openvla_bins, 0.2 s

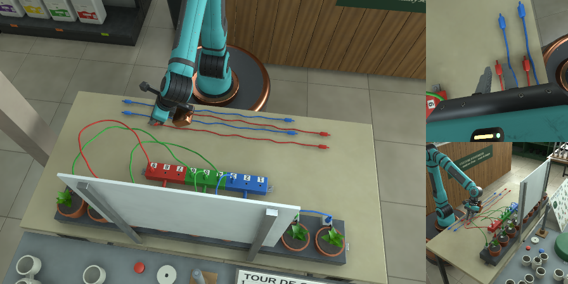R -216 -87 1168, -47 35 81, 17 -86 47, 25. Camera 1023, -2 -48 -87

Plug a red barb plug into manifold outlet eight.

128 135 141 128 126 129 57
